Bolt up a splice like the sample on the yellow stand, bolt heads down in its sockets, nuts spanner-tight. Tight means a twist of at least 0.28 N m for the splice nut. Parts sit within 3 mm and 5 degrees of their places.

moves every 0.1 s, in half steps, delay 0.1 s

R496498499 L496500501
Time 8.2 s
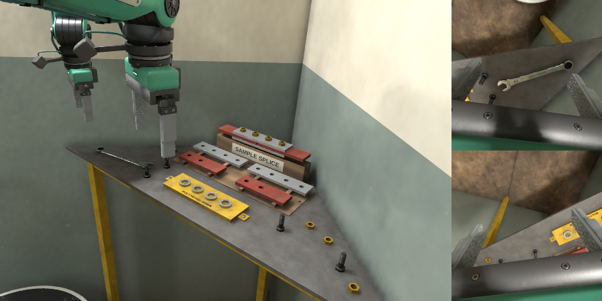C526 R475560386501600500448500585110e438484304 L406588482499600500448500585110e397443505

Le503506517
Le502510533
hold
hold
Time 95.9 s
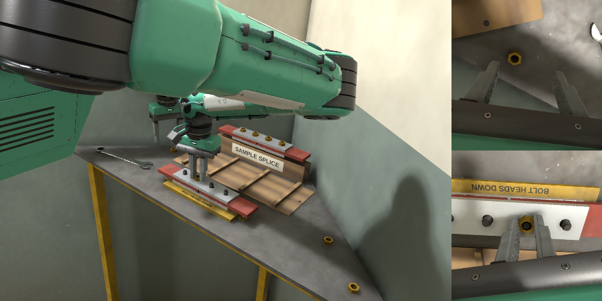C526 R489622459500600500411500545018e543535390 L460623520500600500412500452068e373540498

R500498496500606500500
R500498496500616500500
R500498496500616500500e495536485
R499498497500616500500
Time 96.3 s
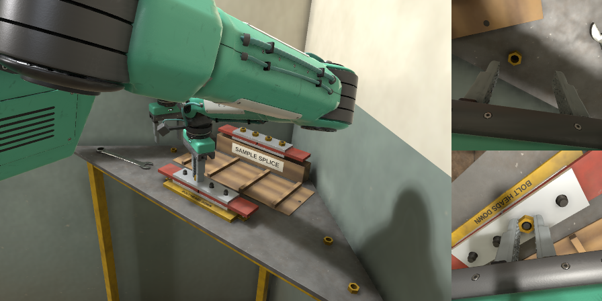C526 R489622459500600500467500594018e543539388 L460623520500600500412500452068e373540498

R501498498500618500500
R501498498500618500500
R501498498501618498500
R501498498501618498500
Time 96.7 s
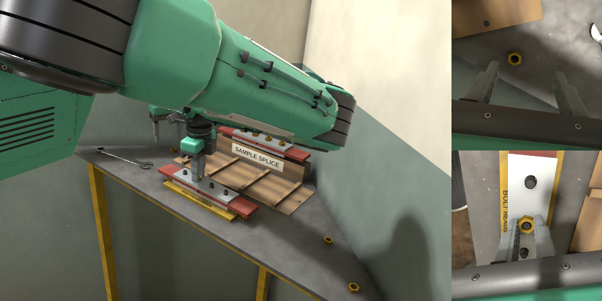C526 R489622459500600500551500586018e542546385 L460623520500600500412500452068e373540498

R502498497500618500500
R502498497500616500500
R501498498501618498500
R501498498499618497500
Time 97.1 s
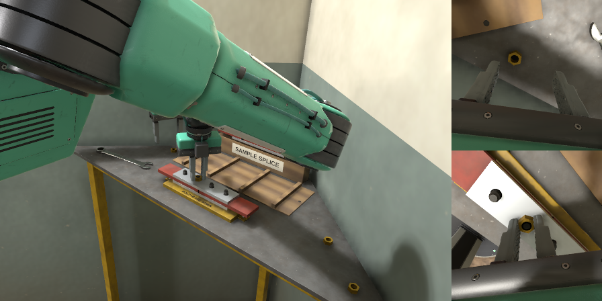C526 R489622459500600500599500516018e540553382 L460623520500600500412500452068e373540498

R501498498500616500500
R501498498500616500500
R502498497501616498500
R502498497501618498500
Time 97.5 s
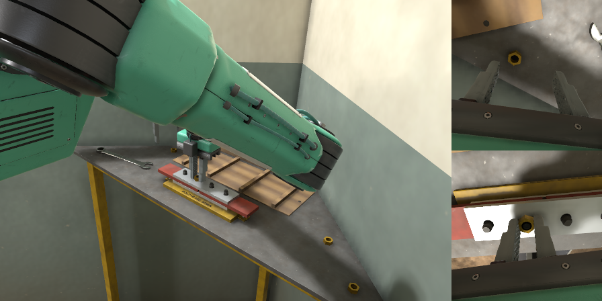C526 R489622459500600500576500435018e537560379 L460623520500600500412500452068e373540498

R502498497500618500500e469542486
R502498497498616499500
R502498497498618499500
R502498497500618500500
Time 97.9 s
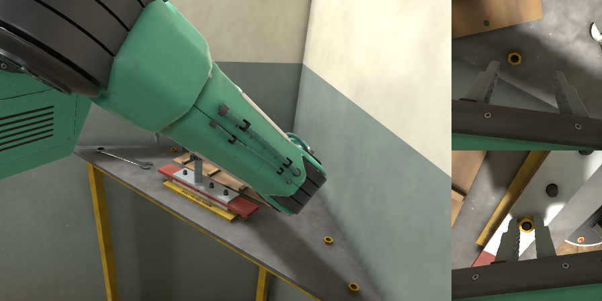C526 R489622459500600500499500400018e531569375 L460623520500600500412500452068e373540498

R502498497500616500500
R502498497500616500500
R502498497500592500500
R502498497500546500500
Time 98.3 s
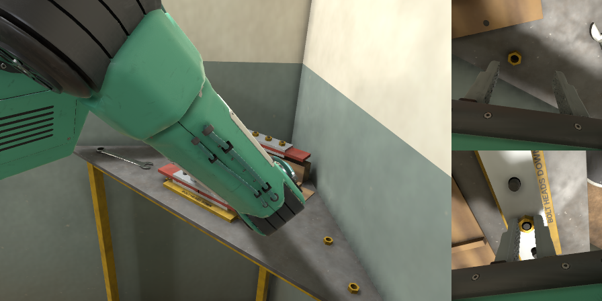C526 R489622459500600500430500429018e523577372 L459623520500600500412500452068e373540498

hold
hold
R501498498500500500500
hold
hold
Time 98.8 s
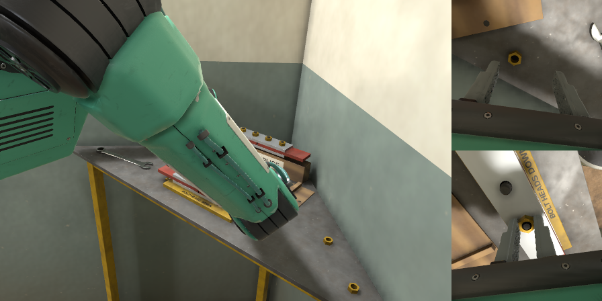C526 R489622459499600500417499445018e520579371 L460623520500600500412500452068e373540498

hold
R502498497500498500511 L499510497
R502498497501490498500 L502522497500502500500
R499498497501448498500 L502534497
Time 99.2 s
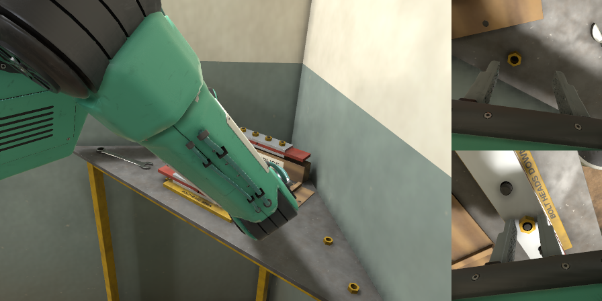C526 R490622459500600500417500445029e520579371 L459625520500600500412500452068e373540498

R499498497500406500500 L501538498
R499498497500386500500 L499534497
R499498497502382501500 L499524497
R499496497502384501500 L499510497
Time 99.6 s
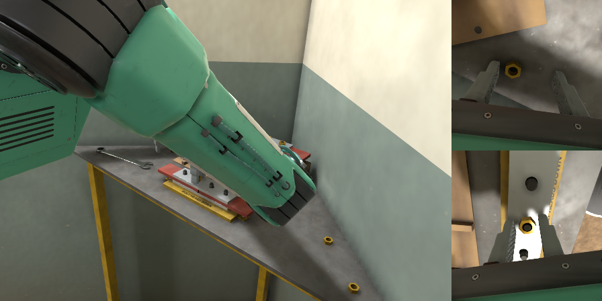C526 R490623459501600500470500404029e527574373 L460633520500600500412500453068e375544497

R499496497500384500500 L499502497500500500460
R500498496500382500500 L499498497500500500460
R499498497499382502500 L499496497500500500460
R499498497499384502500 L499496497500500500478
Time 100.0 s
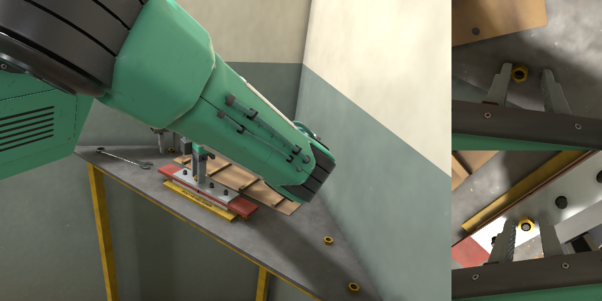C526 R490622458501600500554500416029e534565377 L460634520500600500412500453029e376545496

R499498497500384500500
R501498498502382501500
R501498498501382503500
R502498497499382502500 L501498498501500498496
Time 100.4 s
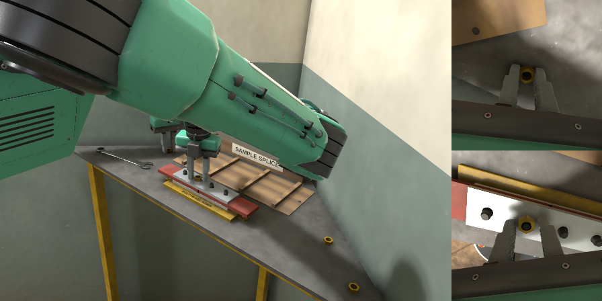C526 R489622459500600500599500488029e538556380 L460634520500600499412500453019e375545496

R500498496500384500500
R499498497502384501500
R499498497502382501500
R501496498500384500500
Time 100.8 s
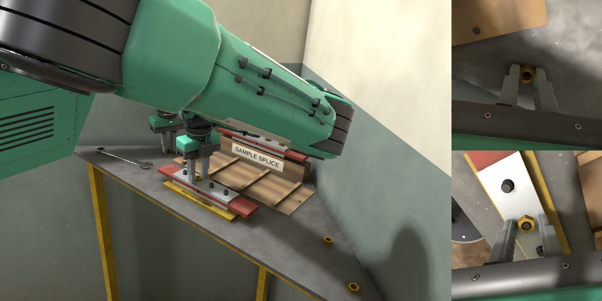C526 R489622459500600500573500568029e541549383 L460634520501600500412501453019e375545496

R499498497500384500500
R499498497499382502500
R499498497499382502500
R501498498500384500500
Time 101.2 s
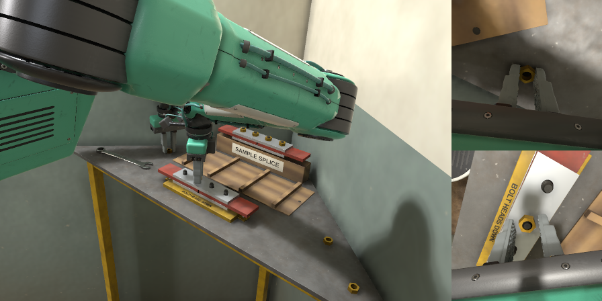C526 R489622459500600500495500600029e543542386 L460634520501600500412501453019e375545496

R499498497500384500500
R499496497500382500500
R499498497499390502486
R501498498499432502500
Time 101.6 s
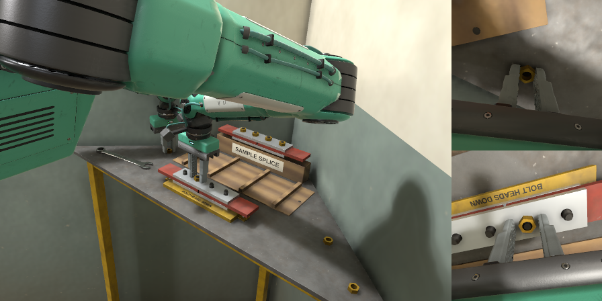C526 R489622459501600500420500560029e543536389 L460634520501600500412501453019e375545496

R501498498500476500500
R502498497
R502498497502508501500
R502498497500546500496
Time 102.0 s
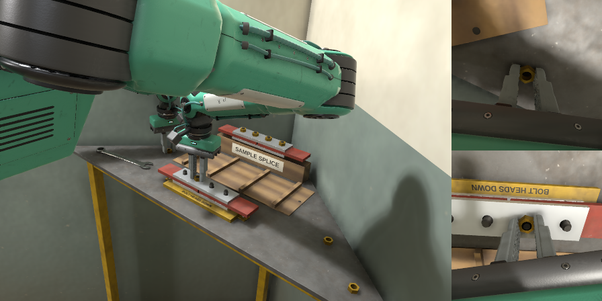C526 R489622459500600500410500544018e543534390 L460634520501600500412501453019e375545496

R502498497501588498500
R502498497501610498500
R502498497500612500500
R502498497500612500500
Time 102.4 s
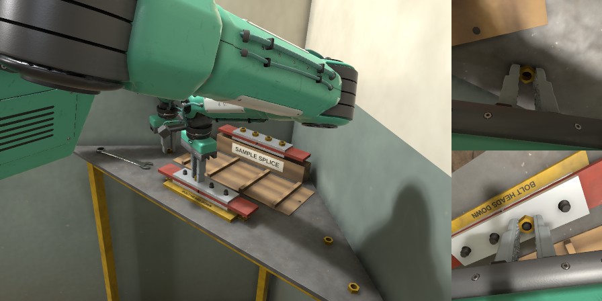C526 R489622459500600500454500589018e543538388 L460634520501600500412501453019e375545496

R502498497498614499500 L500498496
R502498497498614499500e491536488
R502498497501612498500
R502498497501612498500
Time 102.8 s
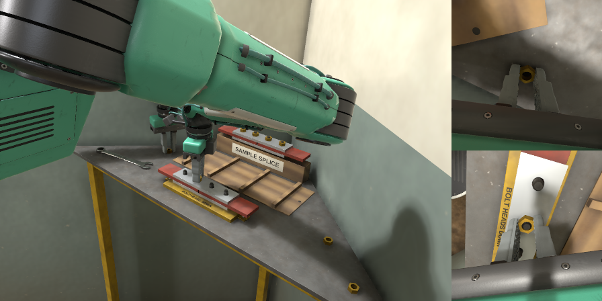C526 R489622459500600500536500593018e542544386 L460634520501600500412501453019e375545496

R502498497500612500500
R502498497498612499500
R502498497498612499500
R502498497501612498500
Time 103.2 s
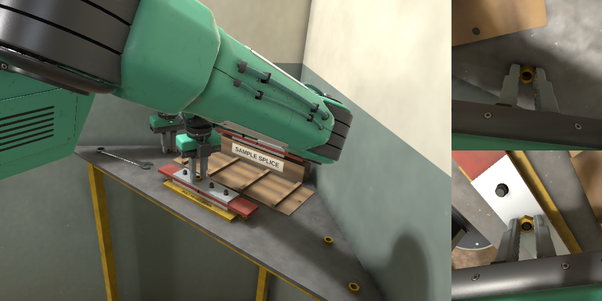C526 R489622459500600500593500537018e541551383 L460634520501600500412501453019e375545496

R502498497501612498500
R502498497500612500500
R502498497498612499500
R502498497498612499500
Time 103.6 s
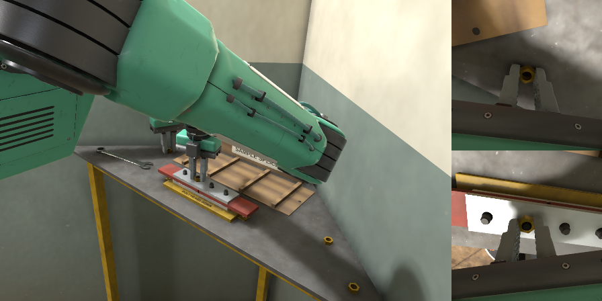C526 R489622459500600500594500465018e538558379 L460634520501600500412501453019e375545496

R502498497501612498500
R502498497501612498500
R502498497498604499500
R502498497500566500500
